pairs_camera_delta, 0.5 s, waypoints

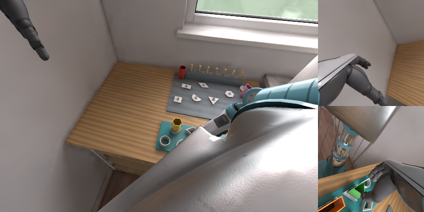R 192 127 544, -1 58 82, -96 21 -16, 48, tips 15 15 124, 21 79 125, 4 79 125. L -266 -138 299, 0 59 81, 64 62 -45, 96, tips 15 12 123, 21 -106 124, 4 -106 125. Base. Head -40 54. Camera 660, 0 -59 -81

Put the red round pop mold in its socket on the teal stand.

R: position x=-6 y=-91 z=-15 rotation rx=-0.2 ry=+10.4 rz=+14.8 grip=+4 thumb thumb_x=+0 thumb_y=-2 thumb_z=+0 index index_x=+0 index_y=+2 index_z=+0 middle middle_x=+0 middle_y=+2 middle_z=+0 | L: position x=+0 y=+0 z=+0 | base forward=+0 left=+0 turn_left=+0.0 | head pan=+0.1 tilt=-0.1
